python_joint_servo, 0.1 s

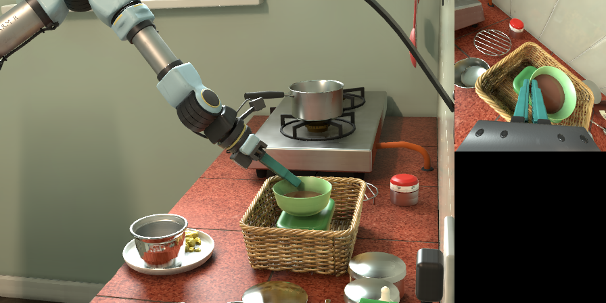R joints 47 54 -36 100 134 26 46, 392 -817 125, 25 -69 -68, -81 -53 23, 5. Torso joints 732. Camera -880 -1079 627, 91 28 -32, 28 -96 -7
arm.servo_j([0.817, 0.943, -0.621, 1.749, 2.339, 0.458, 0.799])
arm.gripper.move(0.005)
torso.move(0.732)

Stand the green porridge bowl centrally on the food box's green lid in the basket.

arm.servo_j([0.820, 0.952, -0.621, 1.741, 2.342, 0.459, 0.798])
arm.gripper.move(0.000)
